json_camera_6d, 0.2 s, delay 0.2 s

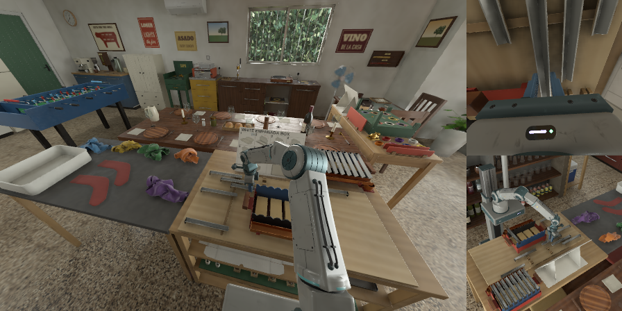R 102 187 897, 10 82 57, 23 -57 79, 23. Base. Camera 726, 0 -81 -59
{"arm": {"position": [0.102, 0.187, 0.897], "rotation": [-0.969, -0.045, 0.244, 0.225, -0.573, 0.788], "gripper": 0.023}, "base": [0.000, 0.000, 0.000]}

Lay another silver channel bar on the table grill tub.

{"arm": {"position": [0.104, 0.118, 0.845], "rotation": [-0.954, -0.078, 0.291, 0.283, -0.565, 0.775], "gripper": 0.010}, "base": [0.000, 0.000, 0.000]}
